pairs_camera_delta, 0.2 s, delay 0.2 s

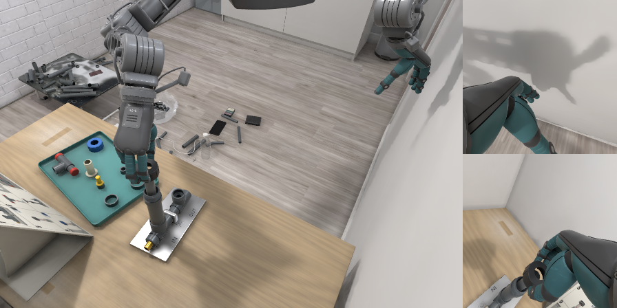R -176 29 665, -4 71 70, -13 69 -71, 39, tips 14 18 124, 24 72 125, 6 72 125, -10 43 56. L 428 -166 822, -11 69 71, -97 9 -24, 96, tips 15 12 123, 21 -106 124, 4 -106 125, -13 -107 122. Base. Camera 766, 5 -70 -71

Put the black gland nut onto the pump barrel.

R: position x=+0 y=+8 z=+7 grip=-15 thumb thumb_x=+2 thumb_y=+23 thumb_z=-5 index index_x=-2 index_y=-12 index_z=-3 middle middle_x=+0 middle_y=-11 middle_z=-3 ring ring_x=+0 ring_y=+0 ring_z=+0 | L: position x=+0 y=+0 z=+0 | base forward=+0 left=+0 turn_left=+0.0
